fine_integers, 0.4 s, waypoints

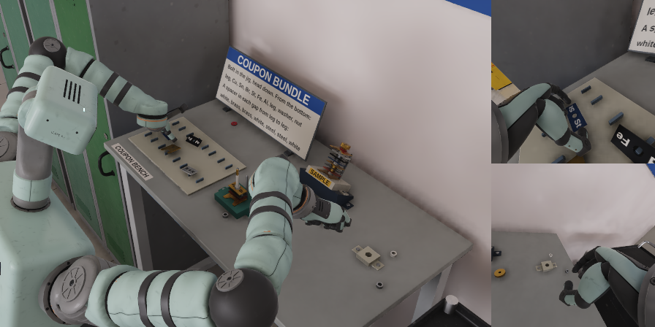R 570 -307 155, 29 24 -93, 65 -76 0, 11, tips 15 23 90, 14 56 91, 5 37 62. L 594 359 1, 42 -3 -91, -7 -100 0, 34, tips 13 -7 93, 13 -71 93, 6 -36 63. Base. Camera -45 -854 937, 48 63 -61, 80 -60 0
57032,-30739,15533,-27770,-10206,-5415,1058,1454,2287,9035,1443,5551,9144,508,3658,6200,59417,35900,117,30495,-998,6660,3395,1322,-740,9260,1287,-7149,9311,556,-3641,6259,0,0,0

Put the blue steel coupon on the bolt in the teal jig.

56967,-30781,15556,-27769,-10206,-5421,1040,1455,2334,9094,1474,5536,9187,503,3661,6214,59335,35909,-380,30489,-1006,6673,3455,1294,-656,9372,1288,-7163,9317,557,-3642,6270,-2,4,-2
